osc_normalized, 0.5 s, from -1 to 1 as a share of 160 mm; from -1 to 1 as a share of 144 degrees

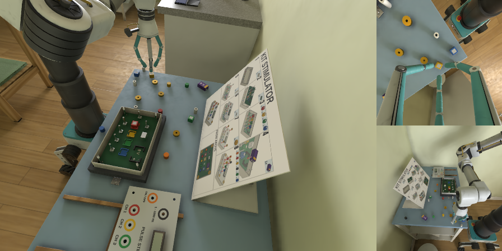R 387 57 56, -1 0 -100, -38 93 0, 35, tips 0 -24 200, 20 12 200, -21 12 200. Base. Camera 627 -631 557, -4 62 -78, 98 16 8

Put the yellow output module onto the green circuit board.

[0.003, -0.003, -0.054, 0.000, -0.001, 0.007, 0.60, 0.000, 0.000, 0.000, 0.000, 0.000, 0.000, 0.000, 0.000, 0.000, 0.000, 0.000, 0.000]
